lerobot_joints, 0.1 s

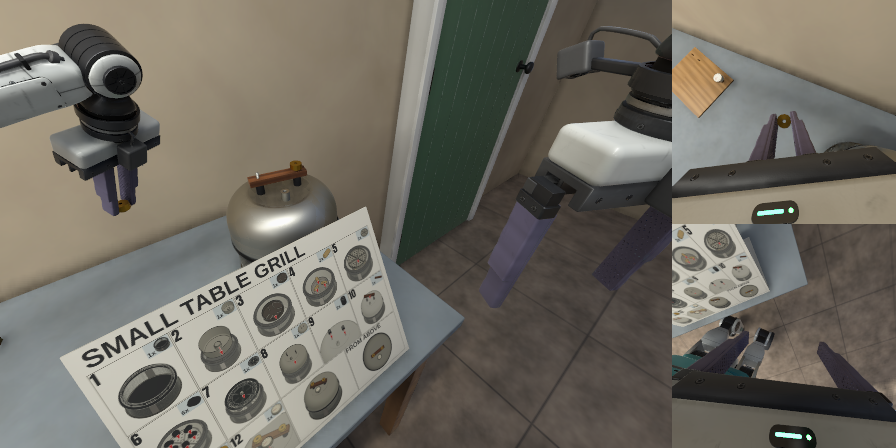R joints 131 48 -104 114 -59 95 -131, 369 -201 312, 0 0 -100, 26 -97 0, 128. L joints 103 52 -93 87 71 -107 105, 534 440 257, 11 46 -88, 97 -24 0, 24. Torso joints 331. Base. Camera 155 9 551, 77 8 -63, 10 -99 0
{"right_j1.pos": 130.6, "right_j2.pos": 48.2, "right_j3.pos": -104.3, "right_j4.pos": 113.9, "right_j5.pos": -59.2, "right_j6.pos": 94.8, "right_j7.pos": -131.3, "right_grip.pos": 100, "left_j1.pos": 103.3, "left_j2.pos": 52.3, "left_j3.pos": -93.2, "left_j4.pos": 86.6, "left_j5.pos": 70.6, "left_j6.pos": -106.7, "left_j7.pos": 104.7, "left_grip.pos": 19, "t1.pos": 331.5, "forward.pos": 0.0, "left.pos": 0.0, "turn_left.pos": 0.0}

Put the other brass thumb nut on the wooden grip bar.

{"right_j1.pos": 130.6, "right_j2.pos": 48.2, "right_j3.pos": -104.3, "right_j4.pos": 113.9, "right_j5.pos": -59.2, "right_j6.pos": 94.8, "right_j7.pos": -131.4, "right_grip.pos": 100, "left_j1.pos": 105.2, "left_j2.pos": 42.6, "left_j3.pos": -93.7, "left_j4.pos": 80.0, "left_j5.pos": 72.4, "left_j6.pos": -107.1, "left_j7.pos": 104.1, "left_grip.pos": 11, "t1.pos": 331.3, "forward.pos": -0.3, "left.pos": 0.0, "turn_left.pos": 0.0}
